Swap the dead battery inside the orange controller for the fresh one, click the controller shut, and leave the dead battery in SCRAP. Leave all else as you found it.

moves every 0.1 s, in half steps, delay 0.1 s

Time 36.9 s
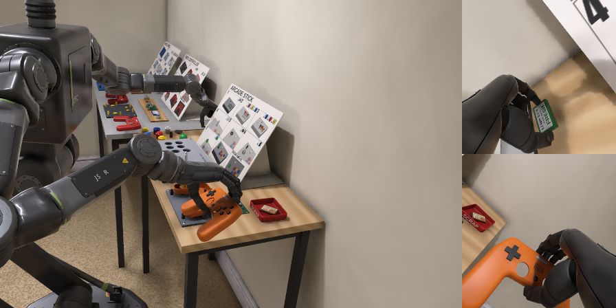C523 R496609437544590503582458540052t515514624i521581625m504581626r488581622l472577609e410583361 L479638659492599513414500449030t515484624i515422625m506455563r490458556l478459551e389585613

L501498496
hold
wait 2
L479474489501506496500
L459452475501512494500e428468519
L446438457504520490500e407480510
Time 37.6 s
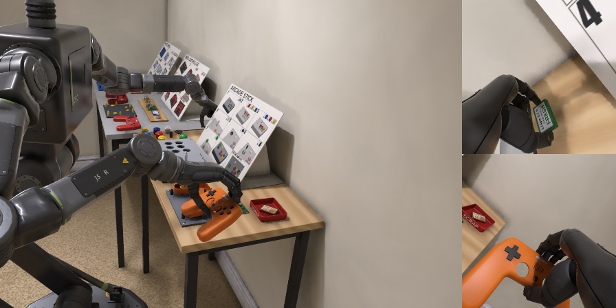C523 R496609437544590503582458540052t515514624i521581625m504581626r488581622l472577609e410583361 L478637658493599513413501450030t515484624i515422625m506455563r490458556l478458551e387584614

L442440442502524488500e407514486
L440444430502528488500e407530471
L444444420502530488500e412526468
L454450408502534488500
L465454399502534490500
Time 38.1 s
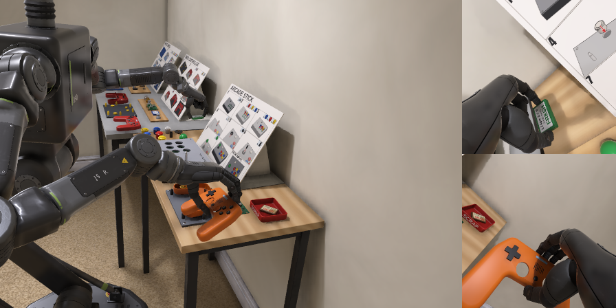C523 R496609437544590503582458540052t515514624i521581625m504581626r488581622l472577609e410583361 L465622644506599516406511469030t515484624i515422625m506455563r490458556l478458551e364585611

L476460393504536490500
L485464390503536492500
L493470388501536494500
L499474387501536494500
L506480386501536494500
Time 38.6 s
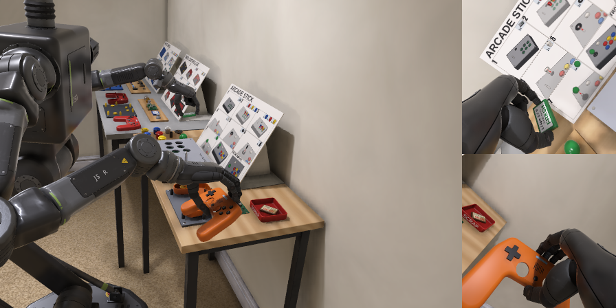C523 R496609437544590503582458540052t515514624i521581625m504581626r488581622l472577609e410583361 L459613618519597515402520499030t515484624i515422625m506455563r490458556l478458551e352588605

L510484386501534496500
L516486387500534498500
L518490385502534498500
L522494386502534498500
L525498389502532500500
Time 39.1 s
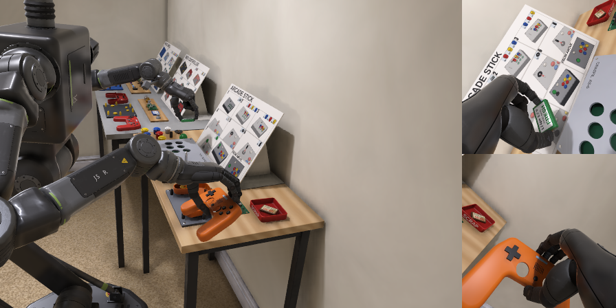C523 R496609437545589503582458540052t515514624i521581625m504581626r488581622l472577609e410583361 L462609589526596510407522528030t515484624i515422625m506455563r490458556l478458551e354587607

L527500389502532500500
L529504389502532502500
L529508389504532503500
L531512391504532503500e603532490
L533514392503530505500t502488499i501511499r500499500
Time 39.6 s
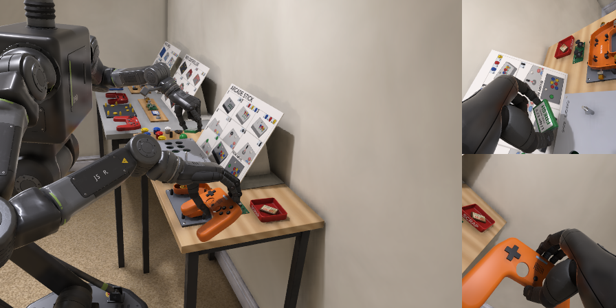C523 R496609437544590503582458540052t515514624i521581625m504581626r488581622l472577609e410583361 L469610560527596506418520554030t515484624i515422625m506455563r490458556l478458551e373584614

Rt501534491m501490498r500496500 L533518390503530505500
L533522390505532505500
L533526394505532507500
L533530394505532507500
L532534396507532507500
